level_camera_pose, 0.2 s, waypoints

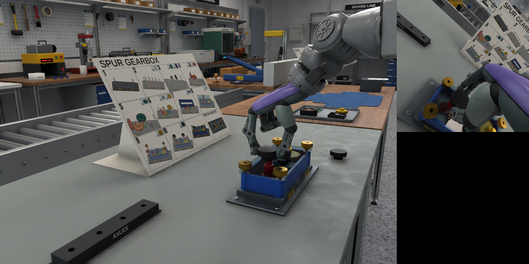R 129 194 602, 0 100 0, -85 0 53, 32, tips 16 25 122, 24 71 123, 7 71 122, -8 28 64, -17 31 57. Base. Camera 1137, -1 25 97, 100 2 0
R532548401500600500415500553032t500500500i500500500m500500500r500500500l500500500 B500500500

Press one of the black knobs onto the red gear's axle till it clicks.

R532550400500600500415500553017t503529488i498483496m499485494r500500498l501500502
